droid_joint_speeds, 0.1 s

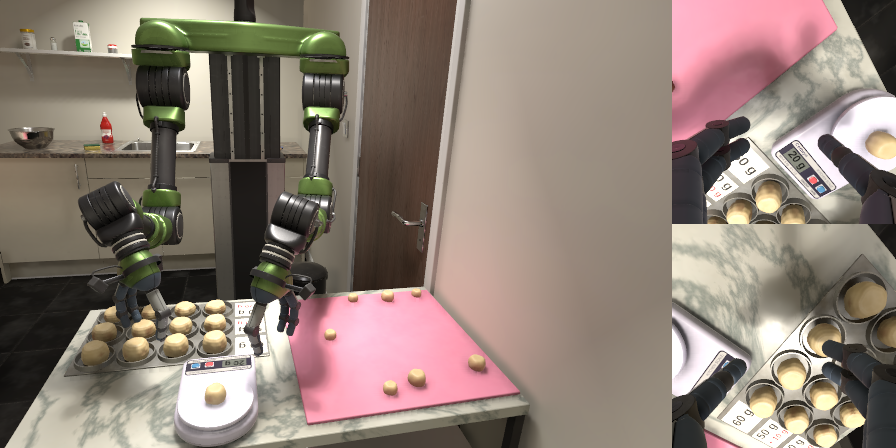R joints 6 19 103 30 -93 139, 598 -218 107, -1 0 -100, -71 -70 1, 72, tips 0 -45 146, 12 44 147, -12 44 147. L joints -16 30 83 17 -77 155, 667 19 101, 0 0 -100, 74 -68 0, 65, tips 0 42 146, 12 -40 147, -12 -40 147. Torso joints 638. Base. Camera 1361 -34 563, -92 22 -32, 22 97 4

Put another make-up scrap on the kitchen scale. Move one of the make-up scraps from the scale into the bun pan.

[-0.32, 0.42, -0.69, -0.15, 0.36, 0.13, 0.42, 0.000, 0.000, 0.000, 0.000, 0.000, 0.000, 0.000, 0.000, 0.000, 0.29, -0.46, 0.72, 0.27, -0.32, -0.33, 0.48, 0.000, 0.000, 0.000, 0.000, 0.000, 0.000, 0.000, 0.000, 0.000, 0.000, 0.000, 0.000, 0.00]
